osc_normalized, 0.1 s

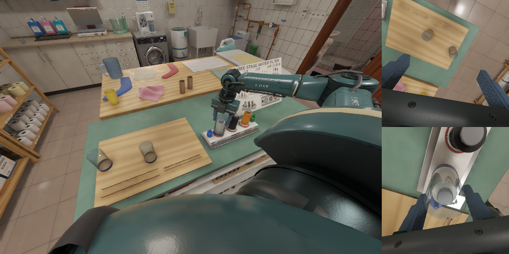R 394 -430 134, 0 1 -100, -92 -39 0, 57. L 415 30 570, 0 0 -100, 0 100 0, 110. Base. Head -34 46. Camera 95 -44 565, 58 -39 -72, -57 -82 0

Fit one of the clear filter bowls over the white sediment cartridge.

[-0.002, -0.003, 0.006, -0.012, 0.004, -0.290, 0.17, 0.000, 0.000, 0.000, 0.000, 0.000, 0.000, -1.00, 0.000, 0.000, 0.000, 0.000, 0.000]
